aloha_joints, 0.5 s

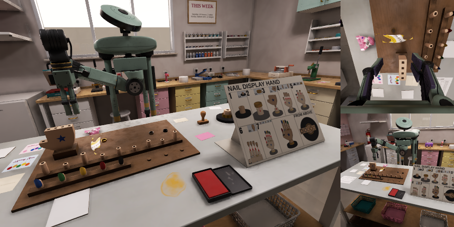R joints 93 110 -70 99 -65 107 -78, 574 -288 207, -4 1 -100, 100 3 -4, 70. Torso joints 610. Base. Camera 1282 -126 378, -89 31 -34, 34 94 -6
[1.621, 1.921, -1.222, 1.727, -1.139, 1.876, -1.367, 0.58, 0.610, 0.000, 0.000, 0.000]

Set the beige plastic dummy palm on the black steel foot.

[1.628, 1.877, -1.283, 1.619, -1.237, 1.869, -1.510, 0.58, 0.611, 0.000, 0.000, 0.000]
